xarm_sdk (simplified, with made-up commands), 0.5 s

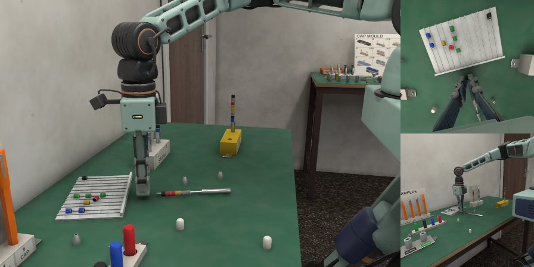R 537 72 29, 0 0 -100, 27 -96 0, 8. Base. Camera 298 717 340, 18 -94 -29, -98 -18 0
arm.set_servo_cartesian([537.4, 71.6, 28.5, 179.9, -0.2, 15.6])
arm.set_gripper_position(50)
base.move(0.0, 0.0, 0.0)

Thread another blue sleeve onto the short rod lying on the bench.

arm.set_servo_cartesian([534.4, 68.7, 25.7, 179.7, -0.2, 15.6])
arm.set_gripper_position(1)
base.move(0.0, -0.1, 0.0)
